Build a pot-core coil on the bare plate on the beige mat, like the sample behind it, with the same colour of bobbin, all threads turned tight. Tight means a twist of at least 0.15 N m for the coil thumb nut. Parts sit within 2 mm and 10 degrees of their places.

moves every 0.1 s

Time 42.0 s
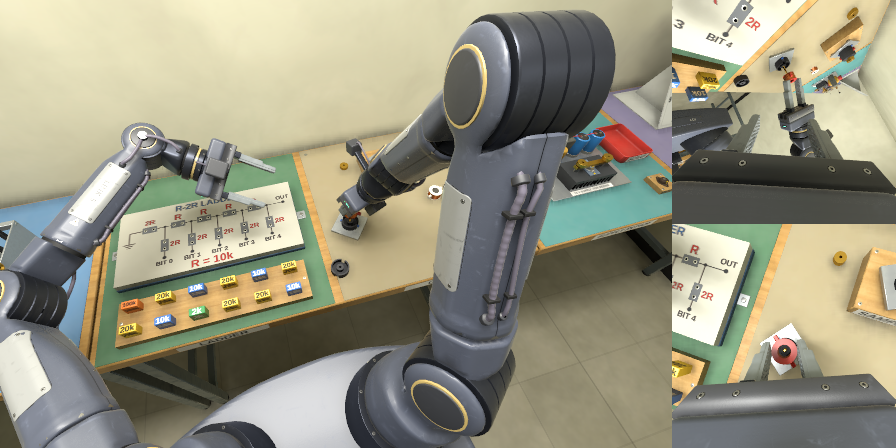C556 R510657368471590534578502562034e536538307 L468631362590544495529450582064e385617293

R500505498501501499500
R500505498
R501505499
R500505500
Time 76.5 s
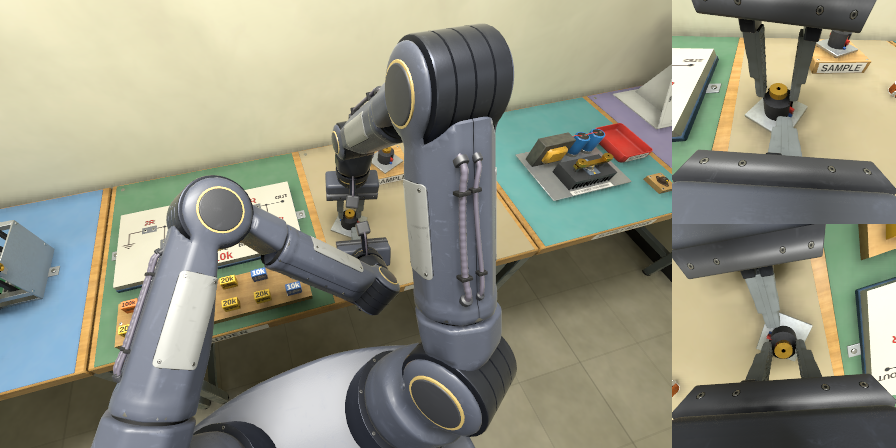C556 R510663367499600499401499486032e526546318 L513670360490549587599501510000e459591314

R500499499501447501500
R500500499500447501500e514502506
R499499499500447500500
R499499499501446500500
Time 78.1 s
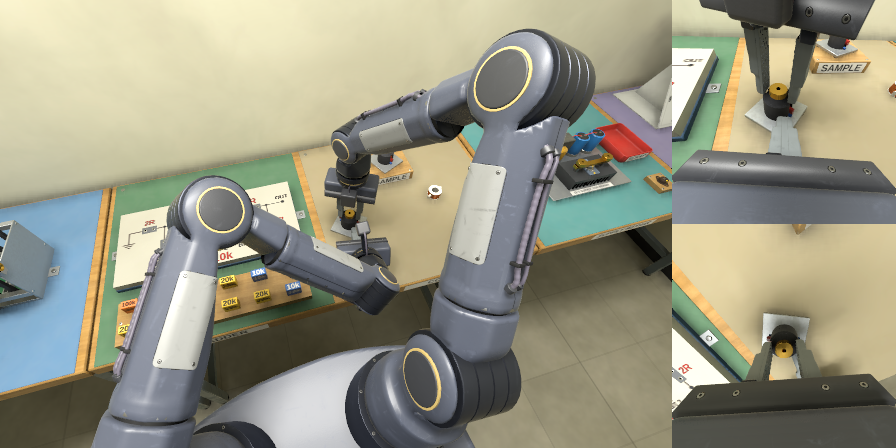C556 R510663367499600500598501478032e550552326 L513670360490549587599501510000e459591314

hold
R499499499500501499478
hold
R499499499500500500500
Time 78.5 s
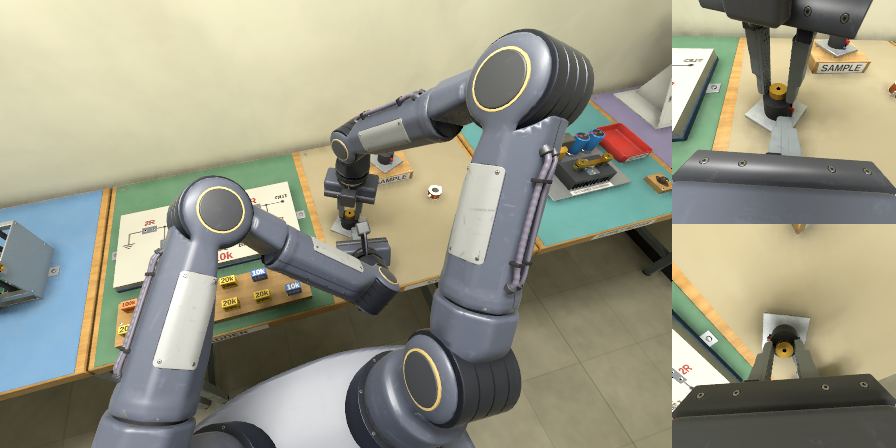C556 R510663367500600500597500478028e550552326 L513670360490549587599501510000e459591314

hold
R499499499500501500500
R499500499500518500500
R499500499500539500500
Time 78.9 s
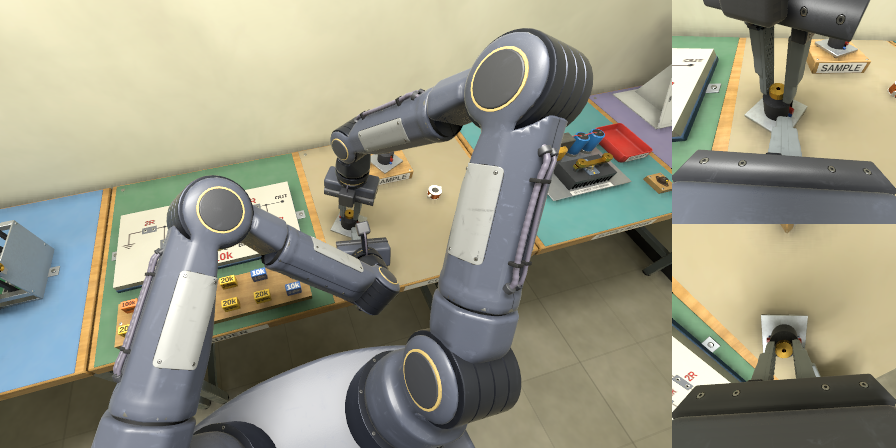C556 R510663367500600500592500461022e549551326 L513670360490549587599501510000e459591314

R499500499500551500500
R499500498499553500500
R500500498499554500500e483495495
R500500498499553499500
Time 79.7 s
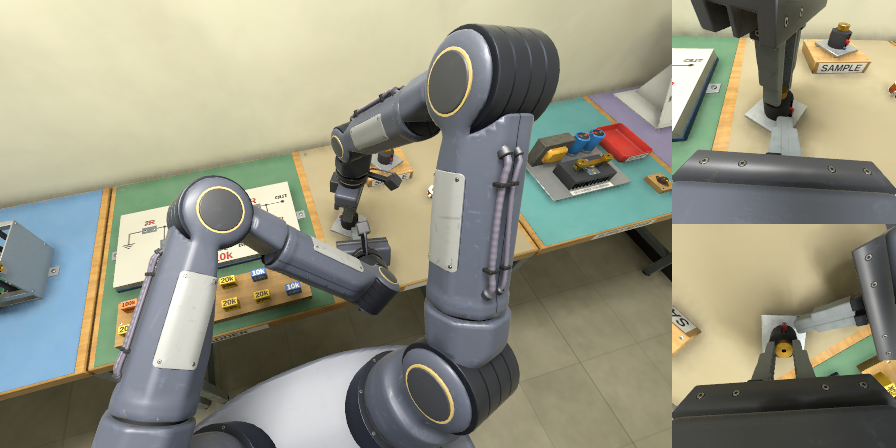C556 R510663367499600500462500407022e537547321 L513670360490549587599501510000e459591314

R499500498499555500500
R499500498498554500500
R499500498498554500500
R499500498499555500500
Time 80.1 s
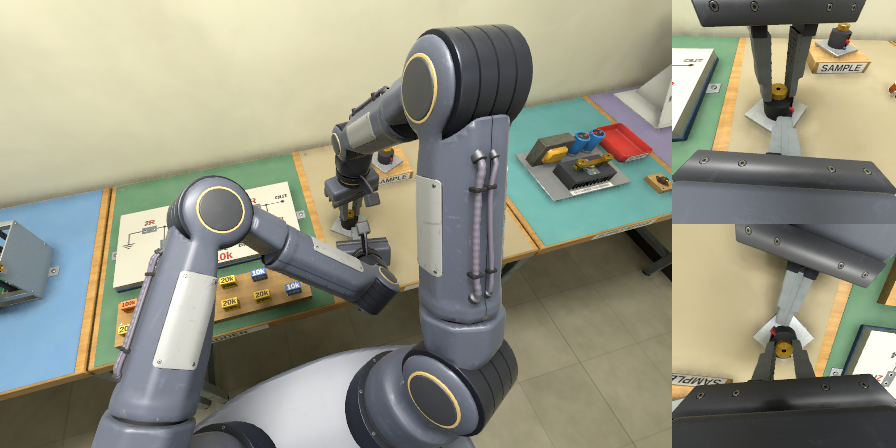C556 R510663367499600499412499453022e530546319 L513670360490549587599501510000e459591314

R499500498499554500500
R499500498499553500500
R499500498499553500500e477501494
R499500498499554499500
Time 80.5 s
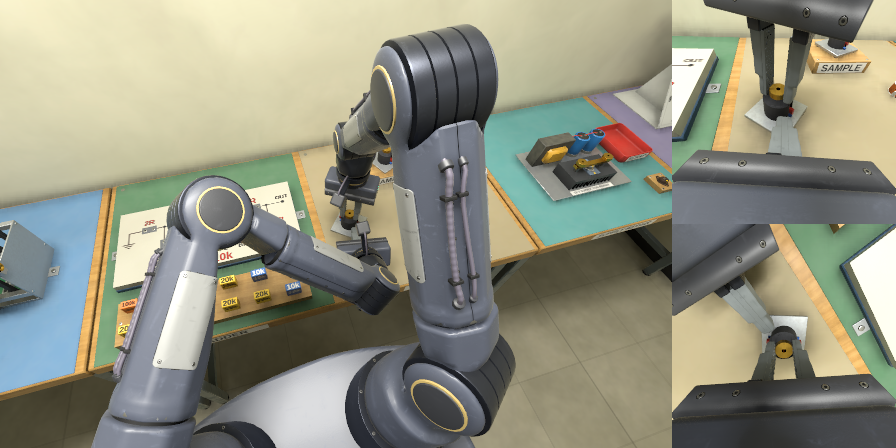C556 R510663367498600499408499539022e522546317 L513670360490549587599501510000e459591314

R499500498499554499500
R499500498499553500500
R499500498499553500500
R499500498499553499500
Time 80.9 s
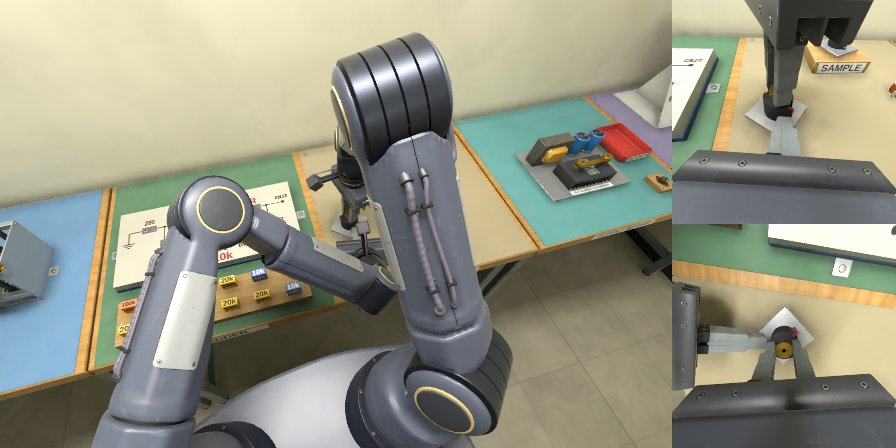C556 R510663367498600499462500592022e513547314 L513670360490549587599501510000e459591314

R499500498499555499500
R499500499499555499500
R499500499499554500500
R499500499499551500500
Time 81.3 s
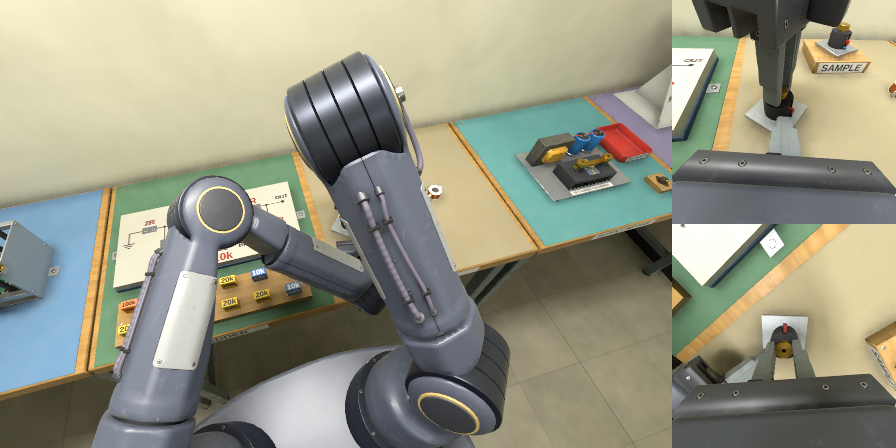C556 R510663367498600500539501592022e503550312 L513670360490549587599501510000e459591314

R499500499499537500500
hold
R499500499500503500500
hold
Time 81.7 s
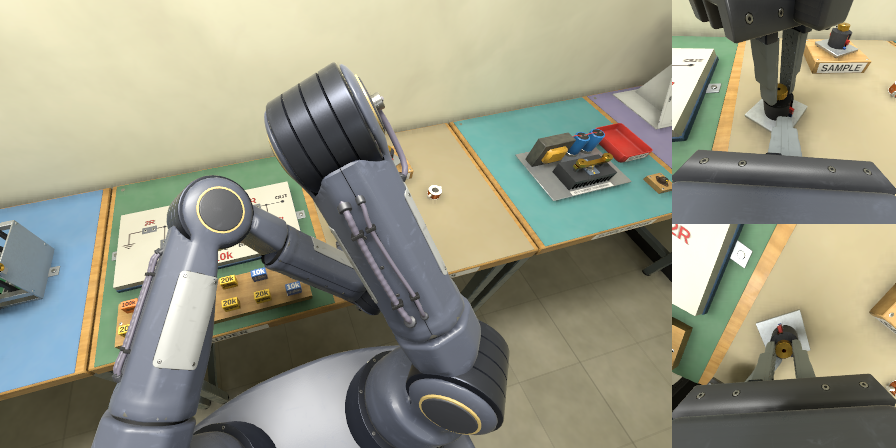C556 R510663367499600500559501580022e499552311 L513670360490549587599501510000e459591314

R499500499500499500500
R499499499500499500510
hold
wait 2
R500500499500497500500
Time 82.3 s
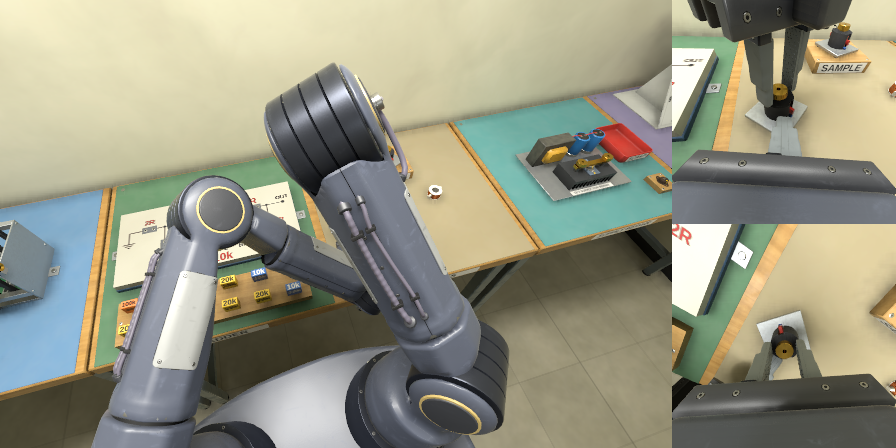C556 R509663367499600500559501581032e499552310 L513670360490549587599501510000e459591314

R500500499500481500500
R500499499500461500500
R501498499501449500500
R501498499501446501500
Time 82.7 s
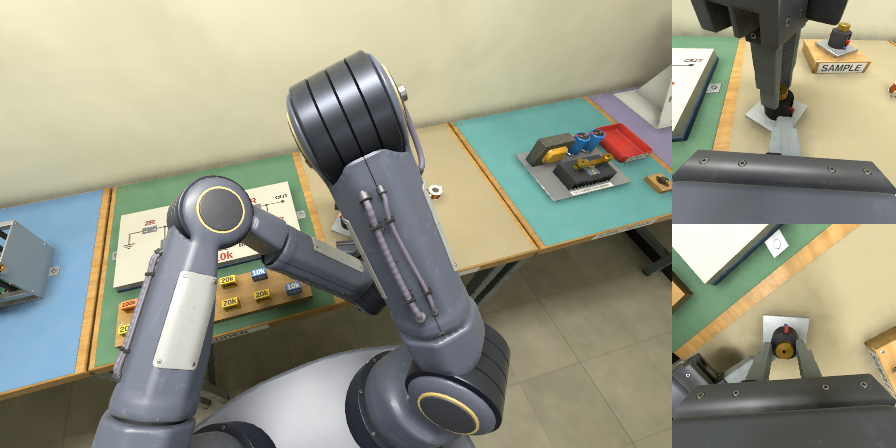C556 R509663367499600499526501597032e505549312 L513670360490549587599501510000e459591314

R500499499500447501500
R500499499500446500500
R499499499501445500500
R499499499501447501500
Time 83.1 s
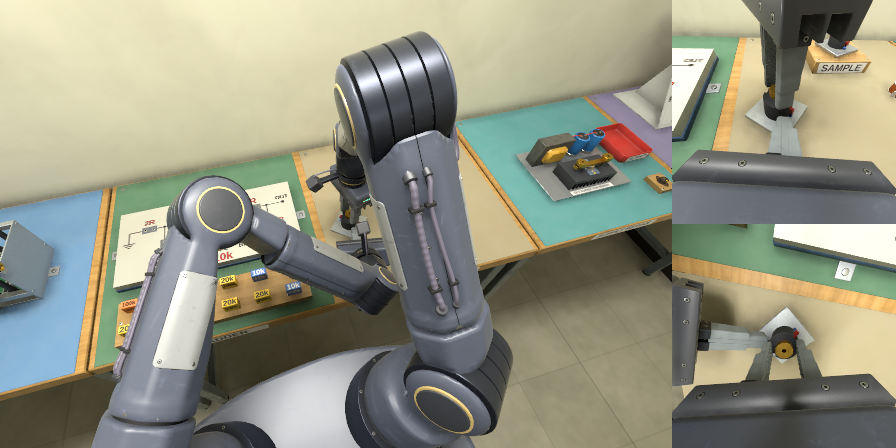C556 R510663367499600499441500581032e515547315 L513670360490549587599501510000e459591314

R500500499500447501500e518499507
R500500499500446500500
R500499499501447500500
R500499499501446501500
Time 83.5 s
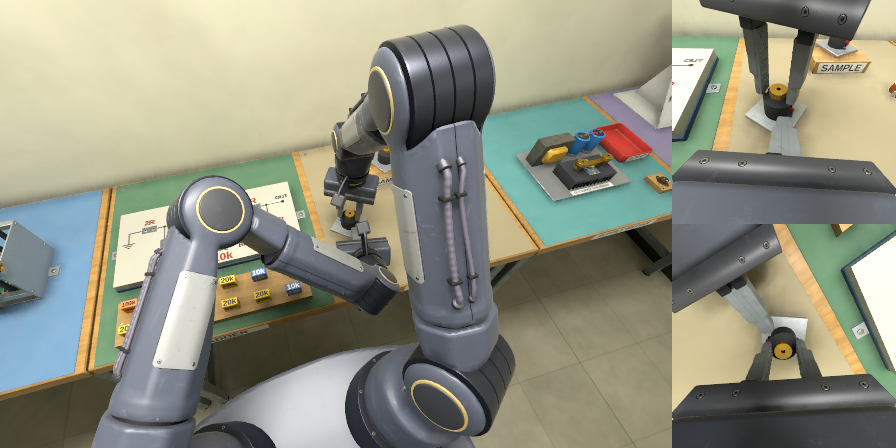C556 R510663367499600499401499516032e523546317 L513670360490549587599501510000e459591314

R500499499500445501500
R500499499500447500500
R500499499501446500500
R500500499501446500500
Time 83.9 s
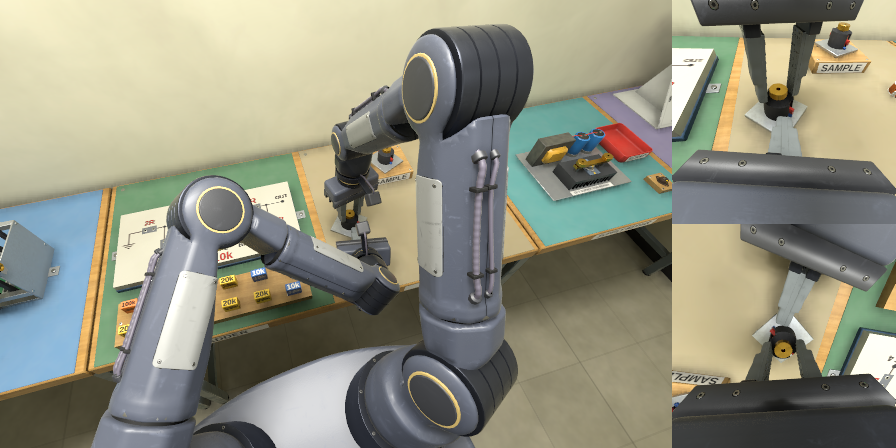C556 R510663367499600499419499441032e531546320 L513670360490549587599501510000e459591314

R499500499501445501500
R499499499500447501500
R500499499500446500500
R500499500501447500500
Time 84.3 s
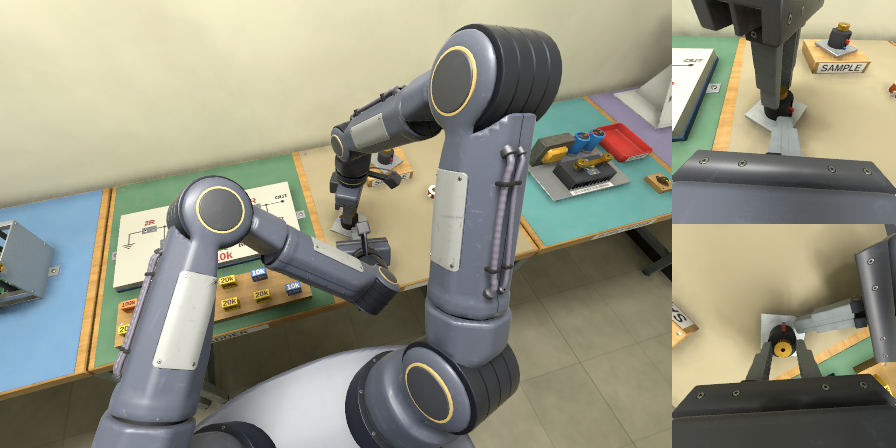C556 R510663367500600499486499401032e539548322 L513670360490549587599501510000e459591314

R499499499501447501500
R500499499501446501500
R500500499501446500500
R500500499501446500500
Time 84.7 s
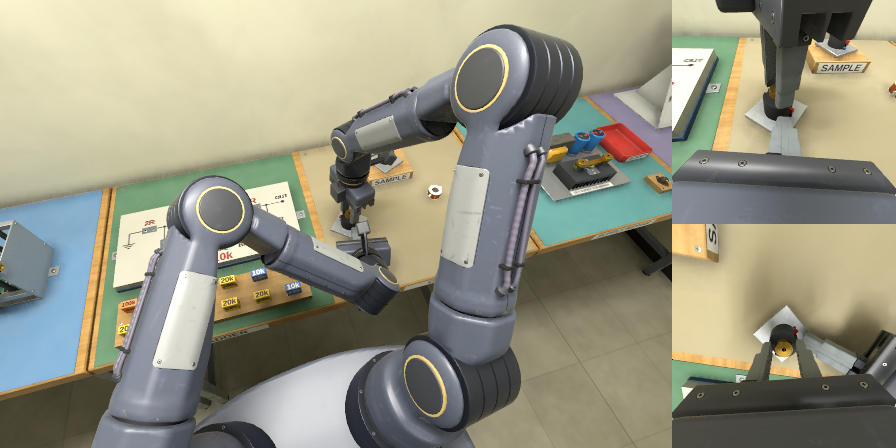C556 R510663367500600500559500419032e545549324 L513670360490549587599501510000e459591314

R499500499500445500500e510505504
R499499499500448500500
R499499499500464501500
R500499499501484501500
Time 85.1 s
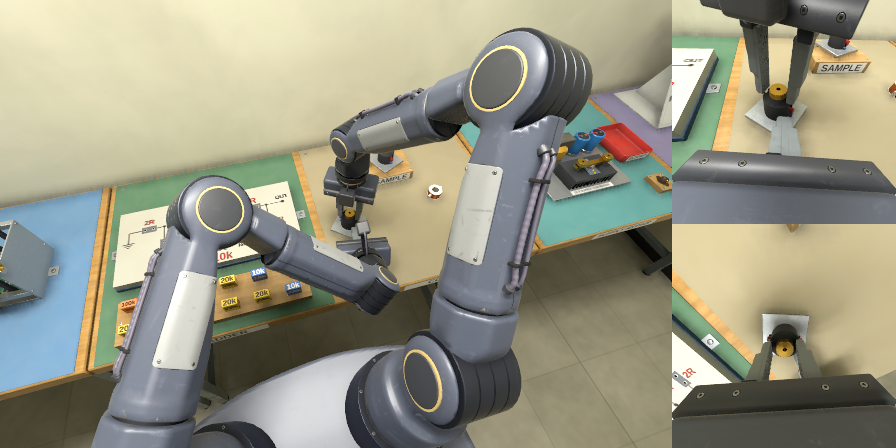C556 R510663367500600499596500473032e550551325 L513669360490549587599501510000e459590314

hold
hold
R499500499500500500478
hold
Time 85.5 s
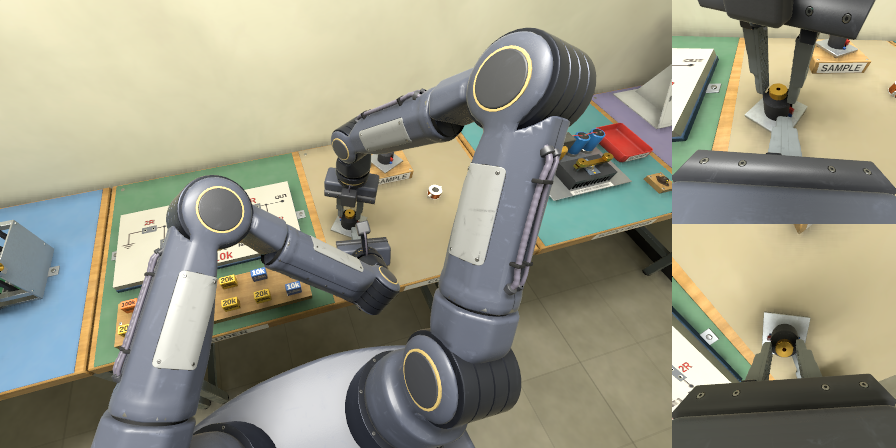C556 R510663367499600500598501479032e550551325 L513669360490549587599501510000e459590314

hold
hold
R499499499500502500500
R499499499500518500500
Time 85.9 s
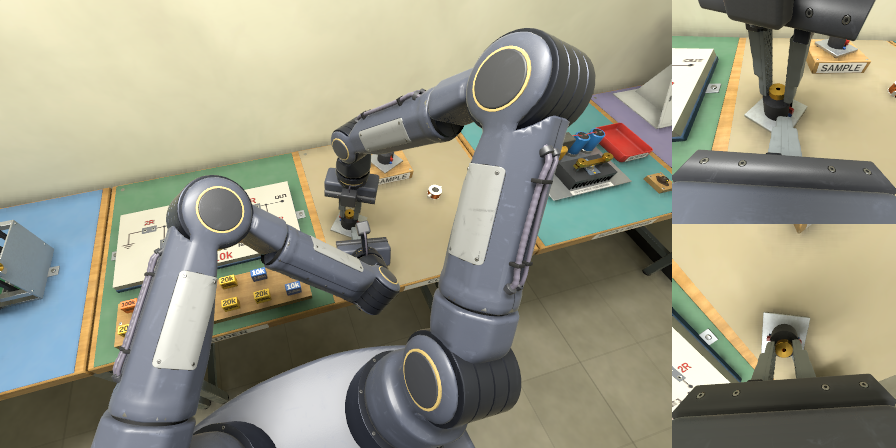C556 R510663367499600500598501478022e550551325 L513669360490549587599501510000e459590314

R499499499499539499500 L499506498
R499499499499550499500
R499499499499554499500
R499499499500554499500
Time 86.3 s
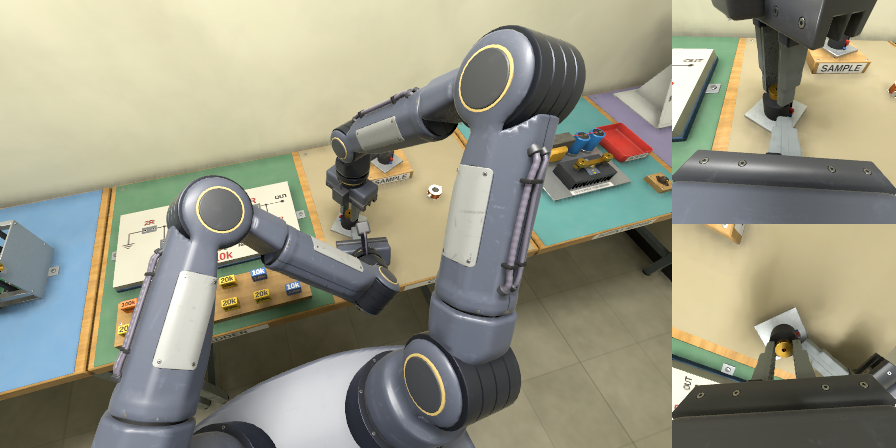C556 R510663367499600500565500424022e545549324 L513669361490549587599501510000e459591314

R499499499499554499500
R499499499499554499500
R500499498499554500500
R500499498499553500500
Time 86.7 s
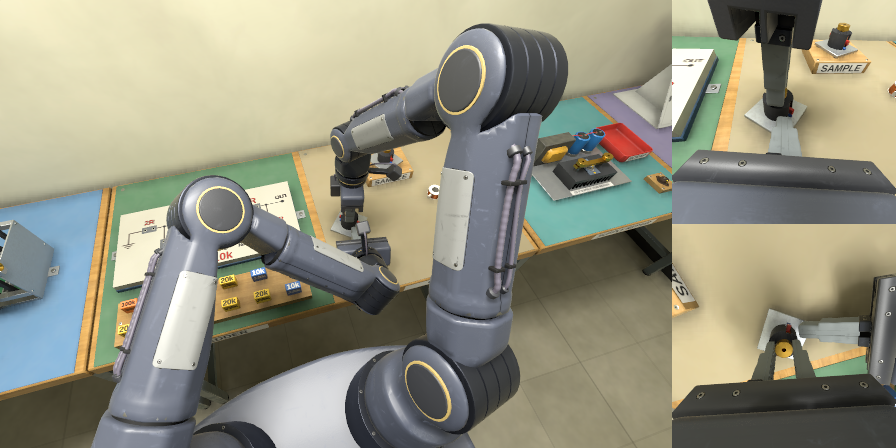C556 R510663367499600500491500400022e539548322 L513669361490549587599501510000e459591314

R499499498499553499500
R499499498499554499500
R499499498499554500500e480497495
R499499498499553500500 L499506497
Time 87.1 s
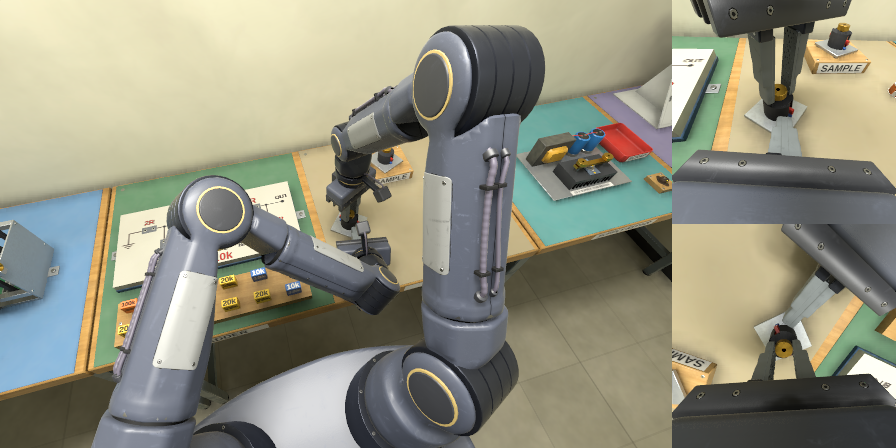C556 R510663367499600499423499436022e532546320 L513670360490549587599501510000e459591314

R499499498499554500500
R499499498499553500500
R499499498499554500500
R499499498499553500500
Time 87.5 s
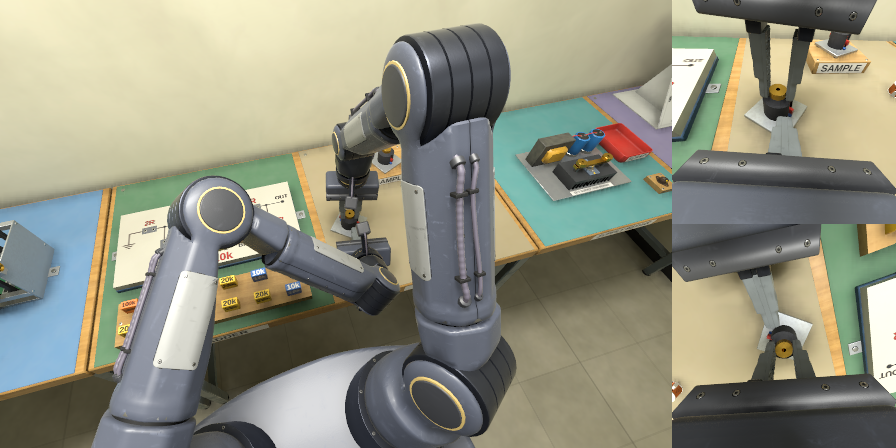C556 R510663367499600499400499508022e524546318 L513670360490549587599501510000e459591314

R499499498499554500500
R499499498499553500500
R499499498499554500500
R499499498499553499500
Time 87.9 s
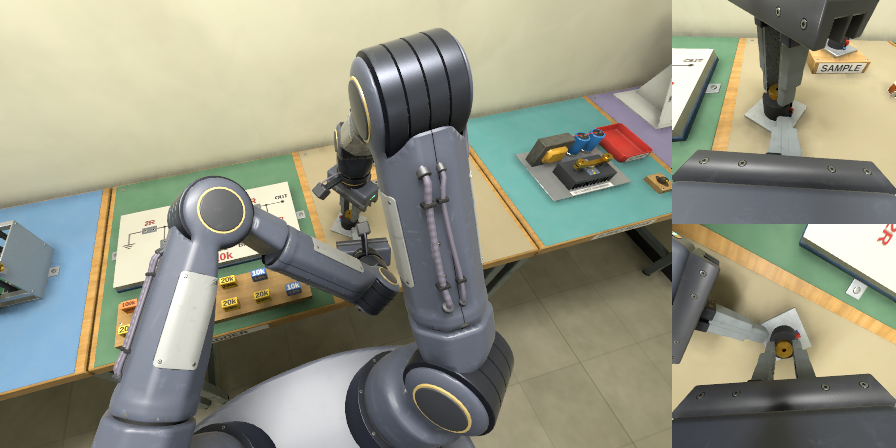C556 R510663367498600500436499577022e516547315 L513670360490549587599501510000e459591314

R499499498499554499500
R499499498499554500500
R499499498499553500500
R499499498499553500500
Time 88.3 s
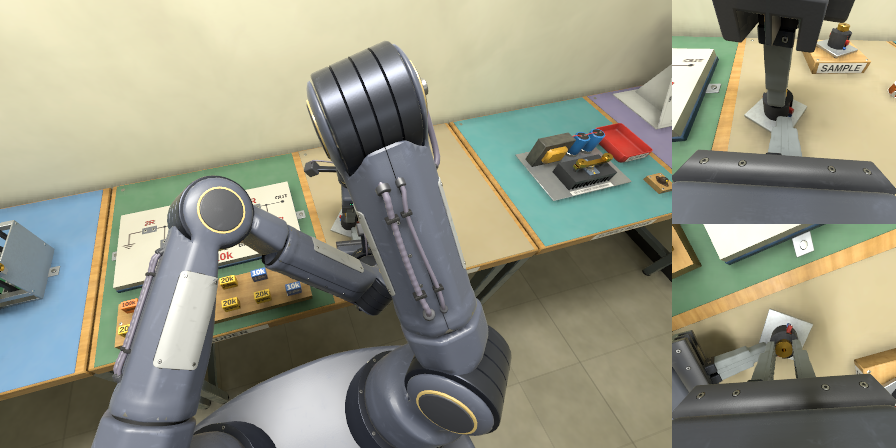C556 R510663367498600500508500600022e507549312 L513670360490549587599501510000e459591314

R499499499499553500500e472512493
R499499499499537500500
R499499499499516500500
hold
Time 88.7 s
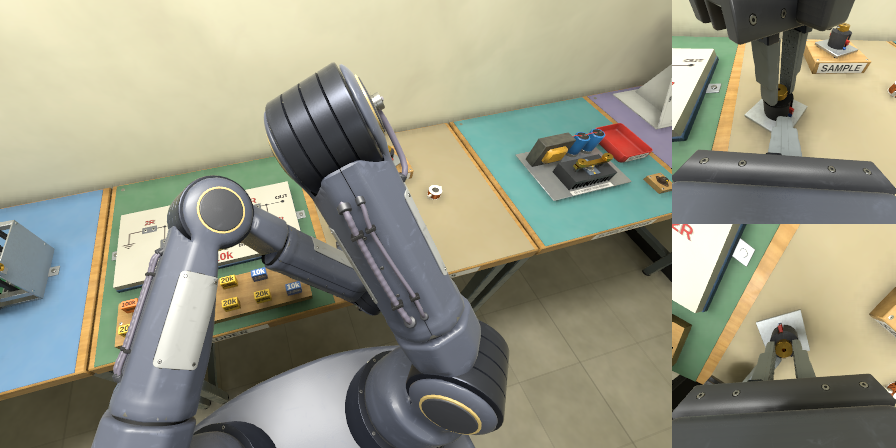C556 R510663367499600500558501582022e499552310 L513670360490549587599501510000e459591314

hold
R499499499500499500510
hold
hold
hold
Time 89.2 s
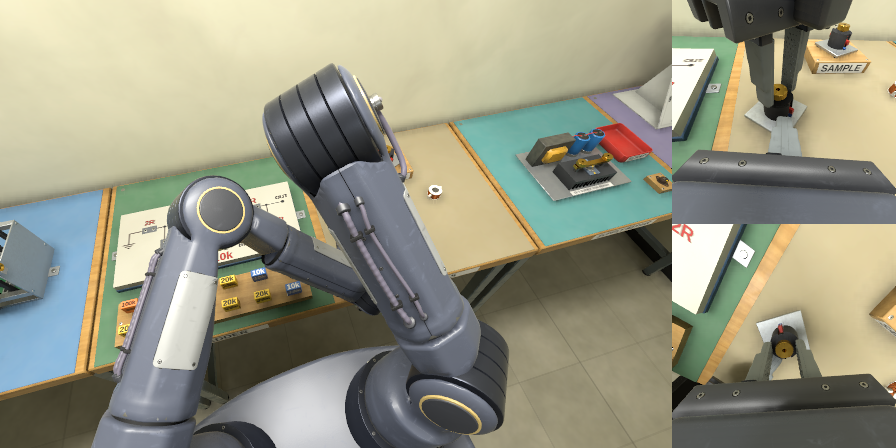C556 R510663367499600500558501582032e498552310 L513670360490549587599501510000e459591314

hold
hold
R500500499500492500500
R500500499500472500500
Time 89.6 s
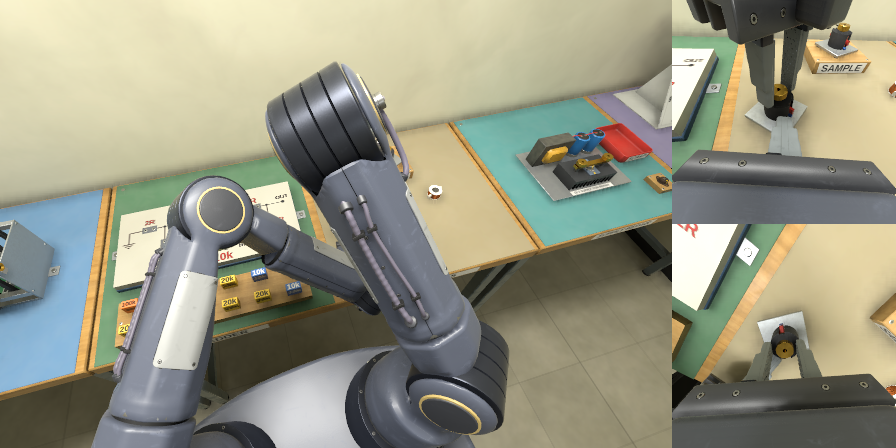C556 R510663367499600500549501587032e499552310 L513670360490549587599501510000e459591314

R500499499500454500500
R500499499500448501500
R500499499501446501500
R500499500501445500500
